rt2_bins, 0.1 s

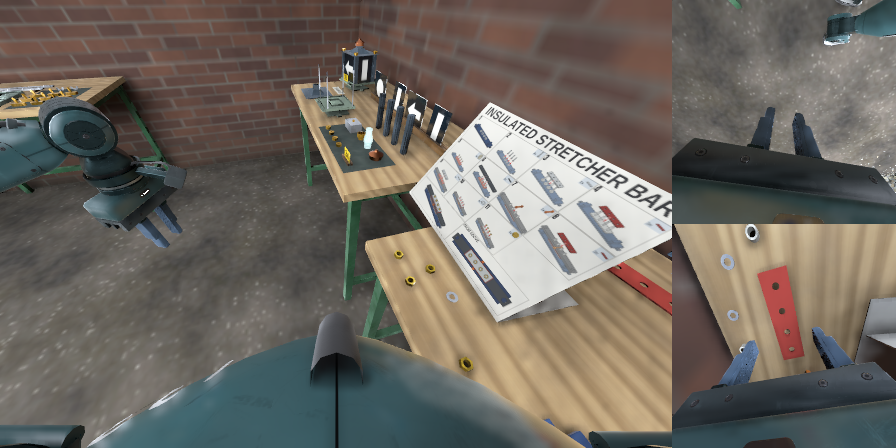R 375 -679 120, 0 0 -100, -34 94 0, 76. L 400 330 127, 1 0 -100, -98 21 -1, 26. Base. Head 0 46. Camera 110 1 456, 70 0 -72, 0 -100 0

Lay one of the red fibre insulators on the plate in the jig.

0 128 128 128 128 128 128 78 128 128 128 128 128 128 194 128 128 129 128 128
